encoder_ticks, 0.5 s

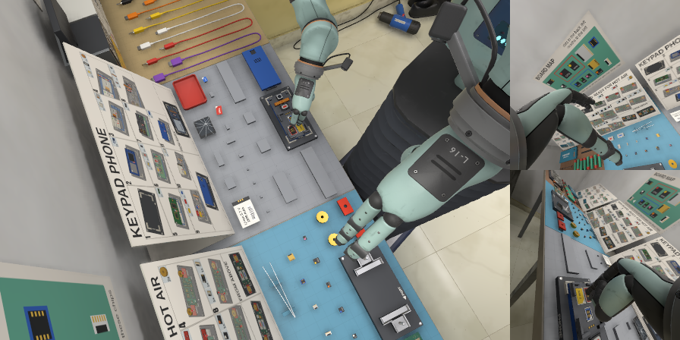R joints 18 86 -78 135 -19 -43 107, 267 -268 43, 17 8 -98, 89 42 19, 0, tips 17 37 67, 14 40 105, 5 37 63. L joints 126 38 -87 90 120 -95 108, 471 -29 463, 0 0 -100, -100 0 0, 81, tips 13 10 103, 18 -89 104, 3 -90 105. Torso joints 354. Base. Camera 614 -52 799, -23 -25 -94, -71 70 -1
2255,3030,1166,3589,1833,1560,3264,0,17,37,67,14,40,105,5,37,63,3482,2482,1057,3074,3409,972,3279,81,13,10,103,18,-89,104,3,-90,105,354,0,0,2048

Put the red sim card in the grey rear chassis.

2320,3055,1138,3584,1953,1594,3188,0,17,37,67,14,40,105,5,37,63,3483,2482,1057,3075,3409,972,3280,81,13,10,103,18,-89,104,3,-90,105,354,0,0,2048
